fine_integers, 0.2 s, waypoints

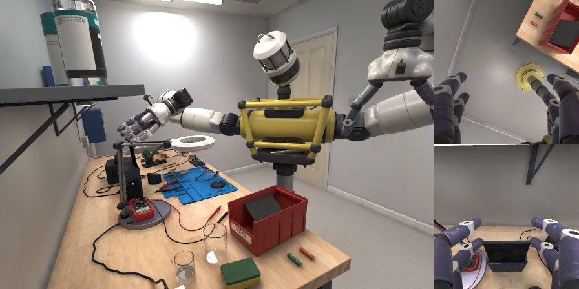R 599 -639 319, 73 -51 -46, -57 -82 1, 127, tips 30 -76 234, 29 76 235, -29 77 234, -29 -77 234. L 480 400 351, 0 0 -100, -17 -99 0, 202, tips 29 117 235, 29 -117 235, -29 -117 235, -29 117 235. Camera 1323 229 498, -86 -45 -23, -45 89 -6
59896,-63868,31869,23385,-7253,14132,12701,2956,-7645,23424,2948,7617,23459,-2948,7697,23435,-2948,-7737,23432,47978,40001,35097,31285,-2718,-5,20170,2948,11678,23457,2948,-11667,23460,-2948,-11670,23458,-2948,11679,23454

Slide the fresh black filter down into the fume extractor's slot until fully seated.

59583,-63899,30333,23224,-7176,14320,12709,2956,-7664,23423,2948,7657,23459,-2948,2599,22736,-2948,-2623,22724,47943,39971,35004,31263,-2850,-12,20170,2948,11679,23457,2948,-11667,23459,-2948,-11670,23458,-2948,11679,23454
